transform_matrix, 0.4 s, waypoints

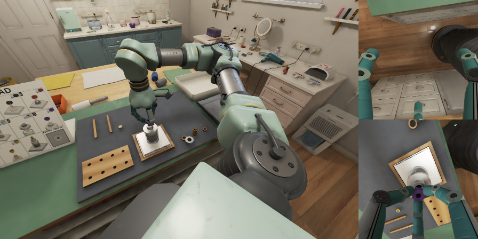R 410 -281 169, -1 -1 -100, -19 98 -1, 19, tips 0 -17 146, 16 9 146, -15 8 146. L 368 355 261, 0 0 -100, 0 -100 0, 142, tips 0 82 147, 71 -41 147, -71 -41 147. Base. Head -51 45. Camera 76 -63 552, 44 -55 -71, -77 -63 0
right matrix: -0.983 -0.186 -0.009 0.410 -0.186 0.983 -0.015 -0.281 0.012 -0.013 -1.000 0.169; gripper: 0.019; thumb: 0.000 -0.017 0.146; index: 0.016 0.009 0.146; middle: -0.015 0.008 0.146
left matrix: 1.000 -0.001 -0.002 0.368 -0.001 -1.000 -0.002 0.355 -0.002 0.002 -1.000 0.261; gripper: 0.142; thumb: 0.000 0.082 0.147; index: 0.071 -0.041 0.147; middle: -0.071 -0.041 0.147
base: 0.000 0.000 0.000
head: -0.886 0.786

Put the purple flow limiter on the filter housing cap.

right matrix: -0.983 -0.186 -0.004 0.409 -0.186 0.983 -0.010 -0.281 0.005 -0.009 -1.000 0.150; gripper: 0.004; thumb: 0.000 -0.009 0.143; index: 0.006 0.003 0.141; middle: -0.005 0.002 0.141
left matrix: 1.000 -0.001 -0.001 0.367 -0.001 -1.000 -0.002 0.355 -0.001 0.002 -1.000 0.261
